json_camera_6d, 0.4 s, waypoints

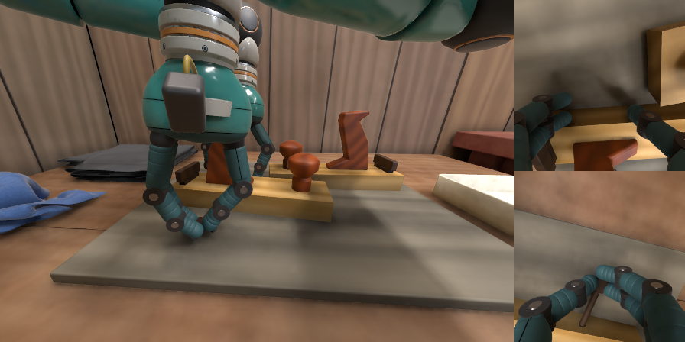R -61 52 193, -10 95 31, -97 -2 -25, 1, tips 0 -10 145, 12 5 145, -12 12 147. L -36 2 328, -4 99 16, 95 9 -31, 60, tips 0 39 145, 12 -38 147, -12 -38 146. Base. Head -5 20. Camera 156, 0 -94 -34
{"right": {"position": [-0.061, 0.052, 0.193], "rotation": [0.234, 0.323, -0.917, -0.967, -0.020, -0.254], "gripper": 0.001, "thumb": [0.000, -0.010, 0.145], "index": [0.012, 0.005, 0.145], "middle": [-0.012, 0.012, 0.147]}, "left": {"position": [-0.036, 0.002, 0.328], "rotation": [0.316, -0.139, 0.939, 0.948, 0.089, -0.306], "gripper": 0.060, "thumb": [0.000, 0.039, 0.145], "index": [0.012, -0.038, 0.147], "middle": [-0.012, -0.038, 0.146]}, "base": [0.000, 0.000, 0.000], "head": [-0.095, 0.347]}

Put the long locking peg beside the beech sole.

{"right": {"position": [-0.057, 0.047, 0.202], "rotation": [0.235, 0.323, -0.917, -0.967, -0.019, -0.255], "gripper": 0.000, "thumb": [0.000, -0.008, 0.145], "index": [0.012, 0.007, 0.146], "middle": [-0.012, 0.005, 0.144]}, "left": {"position": [-0.036, 0.003, 0.326], "rotation": [0.324, -0.137, 0.936, 0.945, 0.092, -0.314], "gripper": 0.060, "thumb": [0.000, 0.039, 0.146], "index": [0.012, -0.039, 0.147], "middle": [-0.012, -0.038, 0.146]}, "base": [0.000, 0.000, 0.000], "head": [-0.094, 0.346]}
